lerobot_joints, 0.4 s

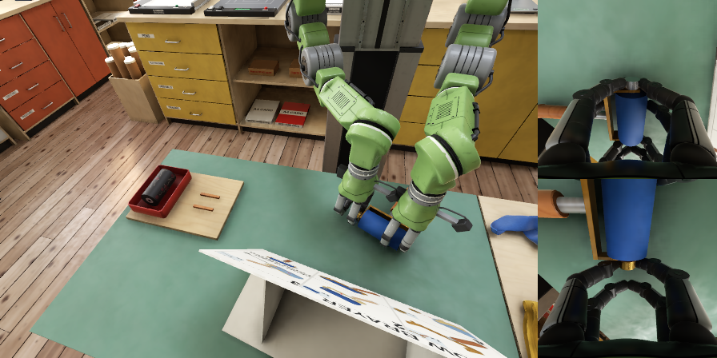R joints -22 -23 80 41 42 -122 92, 452 -46 27, -1 -1 -100, 88 -47 0, 15, tips 18 -15 146, 18 16 145, -18 6 142, -18 -5 142. L joints -17 -9 77 29 140 118 -55, 510 65 34, 0 0 -100, 84 -54 0, 15, tips 19 22 146, 18 -9 146, -18 -39 146, -18 36 147. Torso joints 681. Base. Camera 884 -123 603, -65 -20 -73, -21 97 -8
{"right_j1.pos": -22.3, "right_j2.pos": -22.8, "right_j3.pos": 79.8, "right_j4.pos": 41.1, "right_j5.pos": 41.9, "right_j6.pos": -122.1, "right_j7.pos": 92.5, "right_grip.pos": 12, "right_thumb_x.pos": 18.4, "right_thumb_y.pos": -15.1, "right_thumb_z.pos": 146.1, "right_index_x.pos": 18.4, "right_index_y.pos": 15.9, "right_index_z.pos": 145.3, "right_middle_x.pos": -18.4, "right_middle_y.pos": 6.2, "right_middle_z.pos": 142.4, "right_ring_x.pos": -18.4, "right_ring_y.pos": -5.5, "right_ring_z.pos": 142.2, "left_j1.pos": -17.2, "left_j2.pos": -9.5, "left_j3.pos": 76.8, "left_j4.pos": 28.6, "left_j5.pos": 140.2, "left_j6.pos": 117.9, "left_j7.pos": -55.1, "left_grip.pos": 12, "left_thumb_x.pos": 18.6, "left_thumb_y.pos": 22.2, "left_thumb_z.pos": 146.3, "left_index_x.pos": 18.4, "left_index_y.pos": -9.0, "left_index_z.pos": 146.1, "left_middle_x.pos": -18.4, "left_middle_y.pos": -39.2, "left_middle_z.pos": 146.5, "left_ring_x.pos": -18.4, "left_ring_y.pos": 36.3, "left_ring_z.pos": 146.5, "t1.pos": 681.3, "forward.pos": 0.0, "left.pos": 0.0, "turn_left.pos": 0.0}

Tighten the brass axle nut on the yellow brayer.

{"right_j1.pos": -9.1, "right_j2.pos": 10.8, "right_j3.pos": 63.5, "right_j4.pos": 9.0, "right_j5.pos": 77.0, "right_j6.pos": -141.1, "right_j7.pos": 94.5, "right_grip.pos": 0, "right_thumb_x.pos": 18.4, "right_thumb_y.pos": -1.5, "right_thumb_z.pos": 140.5, "right_index_x.pos": 18.4, "right_index_y.pos": -0.2, "right_index_z.pos": 139.0, "right_middle_x.pos": -18.4, "right_middle_y.pos": -1.2, "right_middle_z.pos": 139.2, "right_ring_x.pos": -18.4, "right_ring_y.pos": 2.7, "right_ring_z.pos": 138.3, "left_j1.pos": -17.2, "left_j2.pos": -9.8, "left_j3.pos": 78.6, "left_j4.pos": 26.9, "left_j5.pos": 140.3, "left_j6.pos": 117.7, "left_j7.pos": -55.0, "left_grip.pos": 0, "left_thumb_x.pos": 18.6, "left_thumb_y.pos": 8.2, "left_thumb_z.pos": 141.3, "left_index_x.pos": 18.4, "left_index_y.pos": 9.1, "left_index_z.pos": 137.0, "left_middle_x.pos": -18.4, "left_middle_y.pos": -21.1, "left_middle_z.pos": 143.5, "left_ring_x.pos": -18.4, "left_ring_y.pos": 14.9, "left_ring_z.pos": 142.1, "t1.pos": 677.3, "forward.pos": 0.0, "left.pos": -0.1, "turn_left.pos": 0.0}
